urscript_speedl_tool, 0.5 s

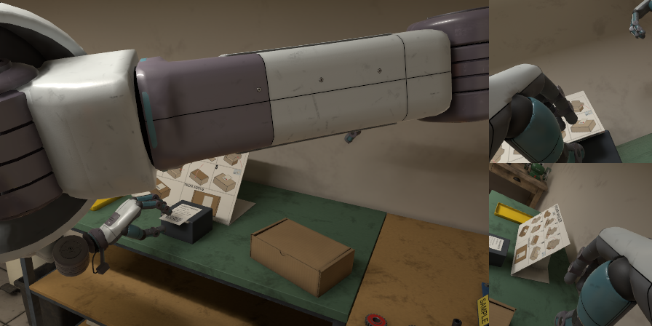R 255 260 986, -15 97 19, -61 -24 76, 43, tips 21 26 153, 30 90 155, 6 90 155. L -216 544 1001, 71 38 59, -19 91 -36, 31, tips 21 -33 153, 30 -84 155, 6 -84 155. Base. Camera 1470, 1 34 94, 100 -3 0

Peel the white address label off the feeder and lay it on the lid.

speedl(in_tool([0.000, 0.000, 0.000, 0.00, 0.00, 0.00]), a=5) # right
rq_move(163) # right
set_thumb([0.000, 0.000, 0.000]) # right
set_index([0.000, 0.000, 0.000]) # right
set_middle([0.000, 0.000, 0.000]) # right
speedl(in_tool([-0.019, -0.016, 0.047, 0.00, 0.00, 0.00]), a=5) # left
rq_move(198) # left
set_thumb([0.000, -0.005, 0.000]) # left
set_index([0.000, 0.004, -0.001]) # left
set_middle([0.000, 0.002, 0.000]) # left
set_base([0.000, 0.000, 0.000])
